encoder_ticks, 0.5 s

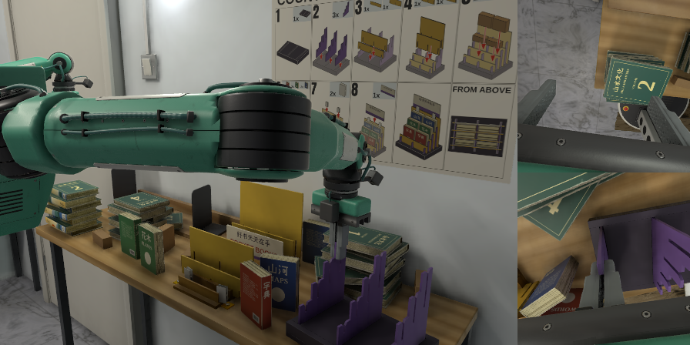R joints 105 75 -117 97 93 -77 26, 535 -516 924, 0 1 -100, -8 -100 -1, 3. L joints 136 85 -120 114 -81 102 -151, 442 490 1096, 1 0 -100, 0 -100 0, 110. Torso joints 628. Base. Camera -147 -945 1283, 70 67 -24, 69 -73 -1
3243,2898,719,3154,3105,1169,2340,3,3594,3015,679,3342,1132,3209,328,110,628,0,0,2048

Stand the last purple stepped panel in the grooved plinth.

3243,2898,720,3152,3107,1167,2339,15,3594,3015,679,3342,1132,3209,328,110,628,0,0,2048
